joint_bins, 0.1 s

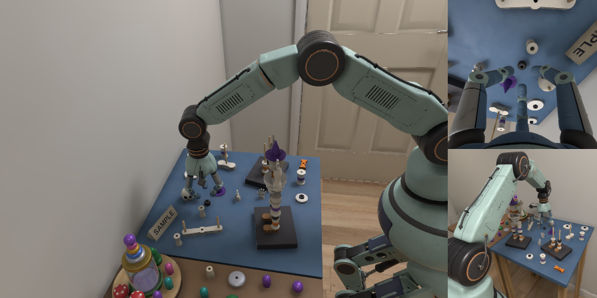R joints -7 41 73 -2 56 20, 583 75 862, 0 0 -100, 98 -20 0, 34, tips 0 -25 146, 22 13 146, -22 12 147. Torso joints 225. Base. Camera 303 760 1549, 23 -78 -59, -97 -23 -8

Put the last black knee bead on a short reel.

128 129 128 128 127 128 61 128 128 128 128 128 128 128 128 128 128 128 128 128
